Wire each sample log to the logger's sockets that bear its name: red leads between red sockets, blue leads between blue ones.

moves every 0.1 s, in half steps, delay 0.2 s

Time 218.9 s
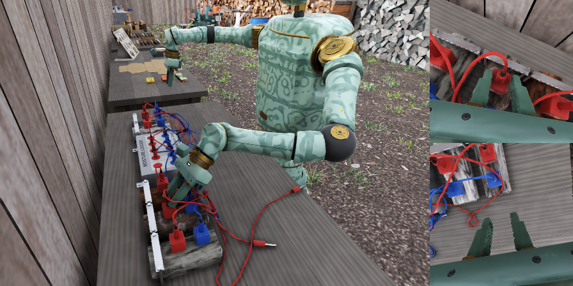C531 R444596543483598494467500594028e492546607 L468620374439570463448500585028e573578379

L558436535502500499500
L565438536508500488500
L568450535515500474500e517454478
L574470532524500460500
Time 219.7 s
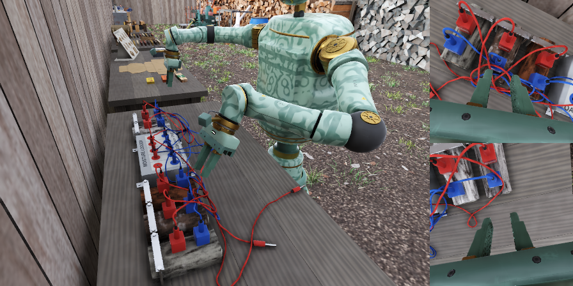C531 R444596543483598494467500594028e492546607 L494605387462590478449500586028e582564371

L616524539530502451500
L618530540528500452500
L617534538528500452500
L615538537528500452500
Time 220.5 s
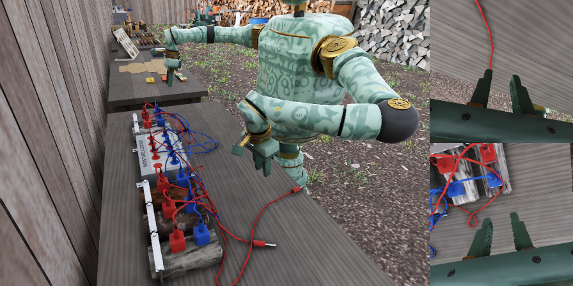C531 R444596543483598494467500594028e492546607 L541617402529594516451500587028e593559369

L572554522529500449500
L547546515522500459500
L528536510516502470500
L513520505508502484500
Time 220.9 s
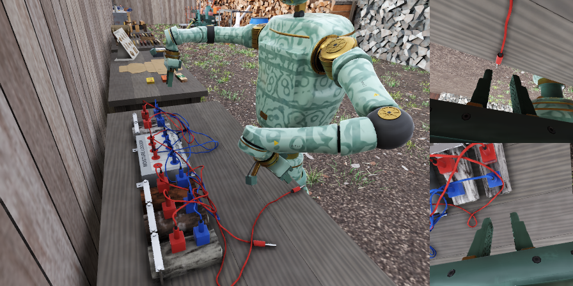C531 R444596543483598494467500594028e492546607 L558629408560572534451500587028e590565371

hold
hold
hold
L518516508499498503500
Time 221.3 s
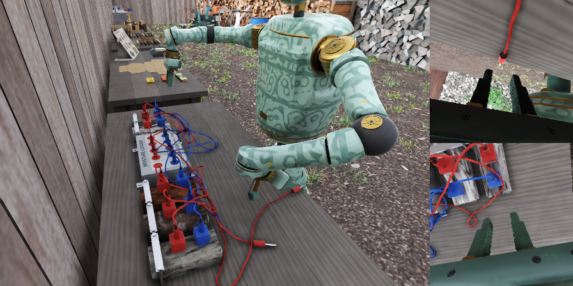C531 R444596543483598494467500594028e492546607 L560632409568564537452500588028e587568372

L535530518499496503496
L541538520
L533538517500498500500
L520534511
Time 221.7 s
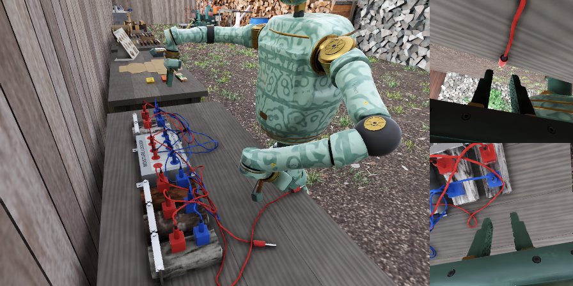C531 R444596543483598494467500594028e492546607 L565637411566565538451500587024e591569372

L509528507
L503516503
hold
hold
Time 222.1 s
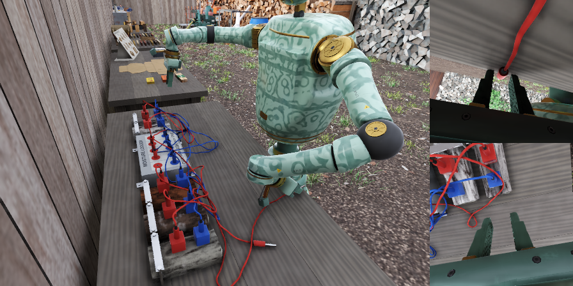C531 R444596543483598494467500594028e492546607 L569644413567564538450500587024e592572373

L500500500500500500494
hold
hold
hold
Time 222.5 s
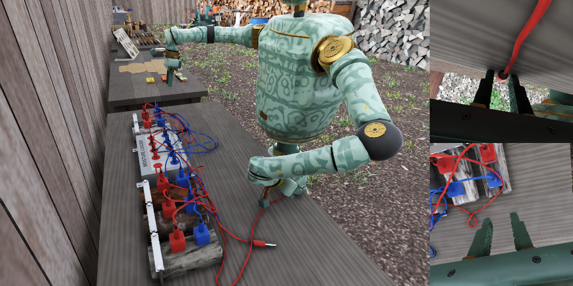C531 R444596543483598494467500594028e492546607 L569644413567564538450500587018e592572373

L500500500501500502482
hold
hold
hold
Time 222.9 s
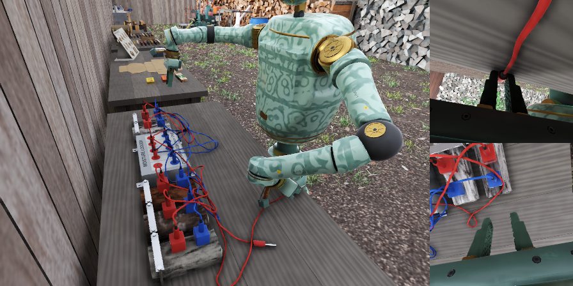C531 R444596543483598494467500594028e492546607 L569644413566565538450499587012e592572373

L500484500498500501500
L496464502
L486436502496502506500
L474416504494506511500
L457408507489510522500
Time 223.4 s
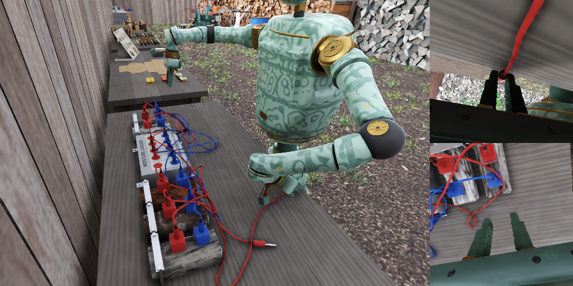C531 R444596543483598494467500594028e492546607 L568639413566566537450500587012e593568371

L444410510486514529500
L429418512485516532500
L419426514485518532500
L408436514488516533500e441494505
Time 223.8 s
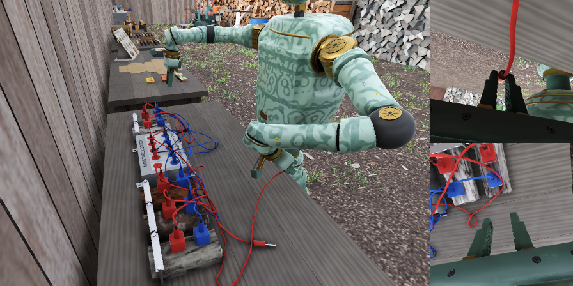C531 R444596543483598494467500594028e492546607 L558620415555579526458500591012e590560369

L402442514488516533500
L398450514488516533500
L394456516490516534500
L392464516492514534500
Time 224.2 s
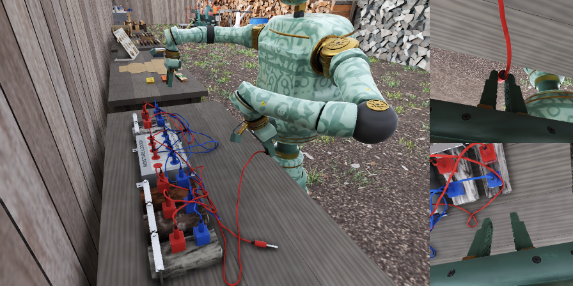C531 R444596543483598494467500594028e492546607 L539607417537592512469500595012e576558371

L389468515492514534500e435508525
L387474514493516535500
L385480515494516537500
L382486514494516537500
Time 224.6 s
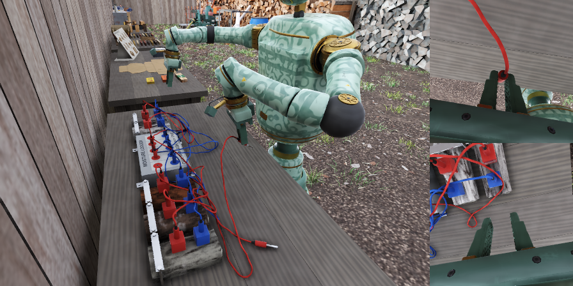C531 R444596543483598494467500594028e492546607 L516599421515599503480500598012e562559376

L382492514496516536500e451546544
L381498515496516538500e456562551
L381504515498516542500e465572556
L382512512499518544500e475580560
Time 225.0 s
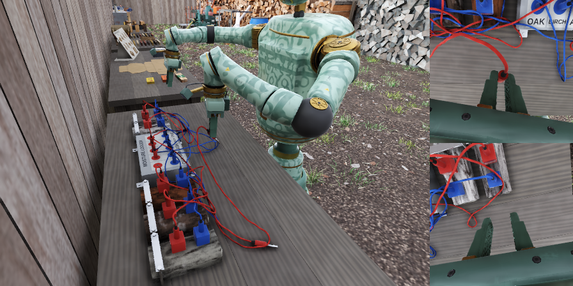C531 R444596543483598494467500594028e492546607 L491596424490599499492500600012e551567385

L385522510499520546500
L392536510501522549500
L400548509504522552500
L417562504504518546500
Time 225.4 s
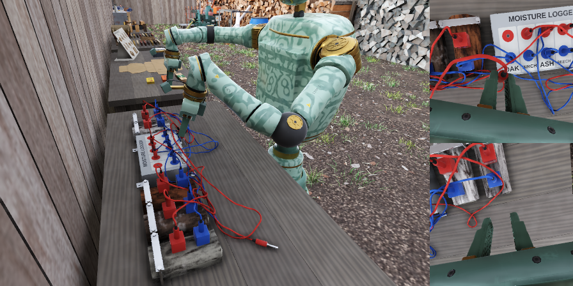C531 R444596543483598494467500594028e492546607 L466599427460592503506499600012e547582398

L438572502502514536500
L463566500500508522500
L485548500
L497526499
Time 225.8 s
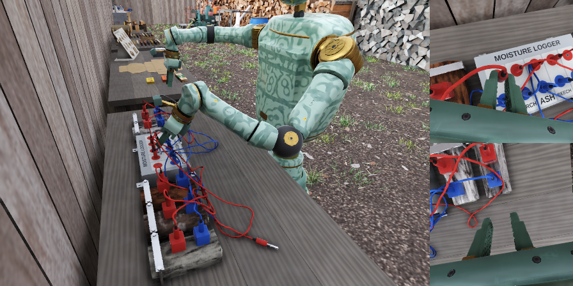C531 R444596543483598494467500594028e492546607 L450612428437577512518500598012e551593404

hold
L502502499
hold
hold
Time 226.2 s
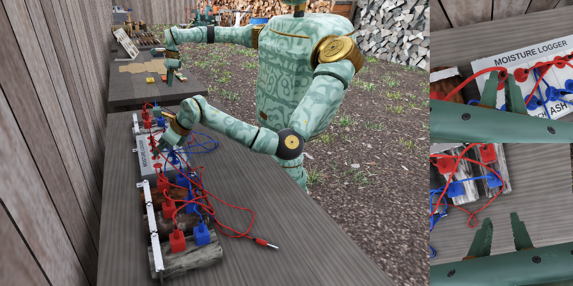C531 R444596543483598494467500594028e492546607 L449616428436576512518500598012e552594404

L502506499
L502514499
L502518499
L501518502
L501520502
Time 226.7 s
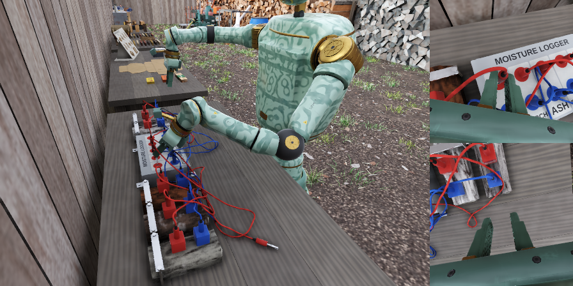C531 R444596543483598494467500594028e492546607 L449618428436576512518500598012e553595405

L502520499
L501512497
hold
hold
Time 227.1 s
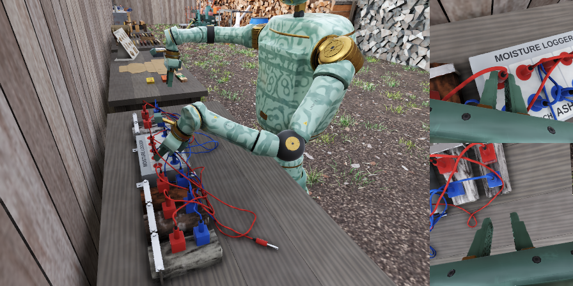C531 R444596543483598494467500594028e492546607 L449622428436575512518500598012e553596405

L501510497
L501520497
L501530497
L501534497
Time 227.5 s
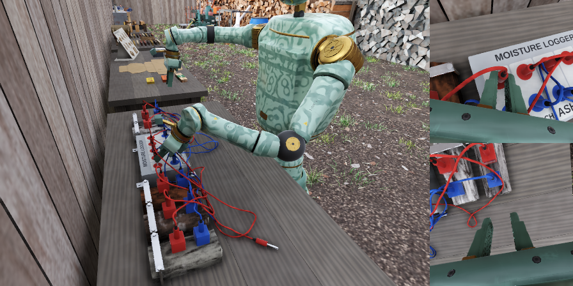C531 R444596543483598494467500594028e492546607 L449624428435575512518500598012e554596406

L501538497
L501542497
L501536497
hold
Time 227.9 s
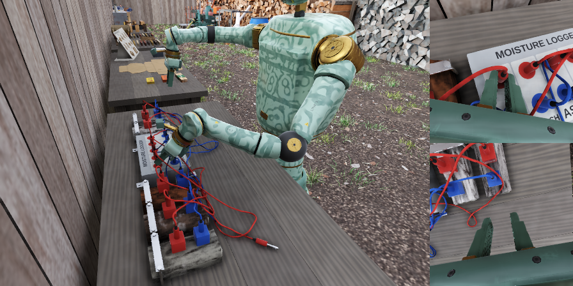C531 R445596543483598494467500594028e492546607 L449627428434574513518499598012e555597406

hold
L497528497
L492530497
L490530498
hold
